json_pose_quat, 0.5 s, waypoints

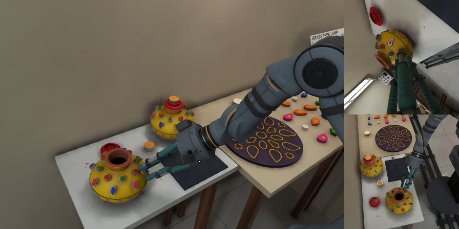R 504 90 853, 45 59 -67, -17 -68 -72, 28. Base. Camera 69 353 1426, 64 -49 -59, -57 -82 7
{"arm": {"position": [0.504, 0.090, 0.853], "rotation": [0.365, -0.897, 0.167, -0.183], "gripper": 0.028}, "base": [0.000, 0.000, 0.000]}

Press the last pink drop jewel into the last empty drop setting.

{"arm": {"position": [0.500, 0.077, 0.859], "rotation": [0.360, -0.899, 0.171, -0.180], "gripper": 0.029}}
